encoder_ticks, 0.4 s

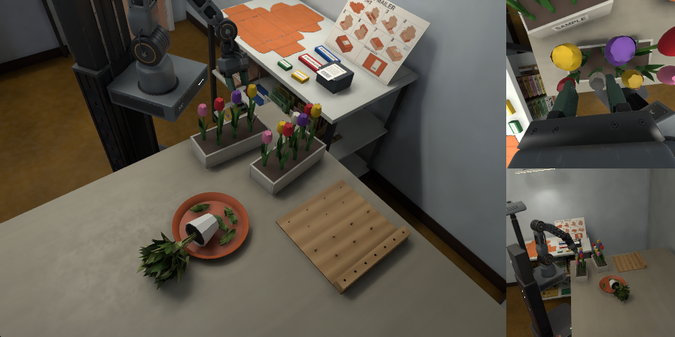R joints -9 -5 140 -31 30 66, 395 4 261, 34 -21 -92, -52 -86 0, 47. Torso joints 516. Base. Camera 787 -965 1058, -20 61 -77, 93 36 5
1942,1995,3637,1691,2394,2795,47,516,0,0,2048

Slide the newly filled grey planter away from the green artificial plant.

1869,2068,3555,1679,2430,2869,47,516,0,0,2048
